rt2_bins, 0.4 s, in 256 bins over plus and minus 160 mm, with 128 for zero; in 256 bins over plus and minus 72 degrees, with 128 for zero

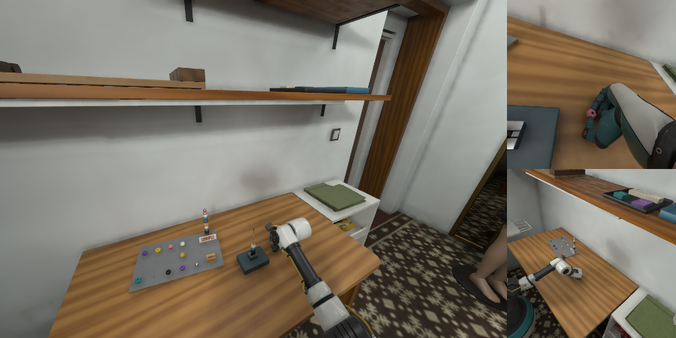R 581 -415 -5, 10 24 -96, 92 -39 0, 8, tips 18 30 106, 18 61 107, 7 44 73, -9 40 65, -22 39 59. Base. Camera 105 -48 628, 80 -44 -40, -47 -88 3

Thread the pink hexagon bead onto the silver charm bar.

0 128 128 144 128 128 128 255 128 130 128 128 126 127 128 128 125 128 128 126 129 128 126 128 128 128
